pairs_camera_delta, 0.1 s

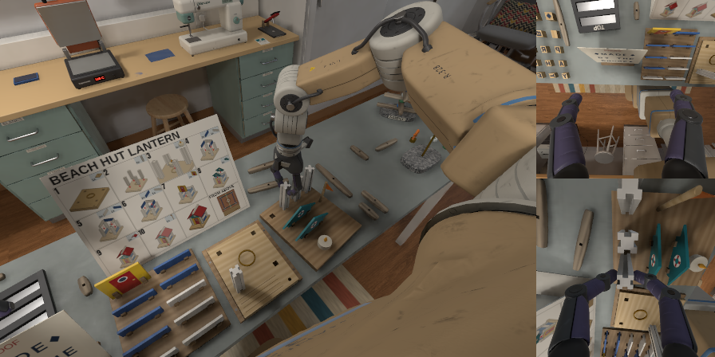R 50 26 734, 0 67 75, 66 56 -50, 18, tips 0 -18 146, 0 17 147. L -378 188 276, -1 66 75, 79 -46 41, 126, tips 0 75 146, 0 -74 147. Base. Head -38 48. Camera 676, 0 -67 -75

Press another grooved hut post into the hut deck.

R: position x=+0 y=+0 z=+0 grip=-17 thumb thumb_x=+0 thumb_y=+10 thumb_z=-4 index index_x=+0 index_y=-15 index_z=-7 | L: position x=+0 y=+0 z=+0
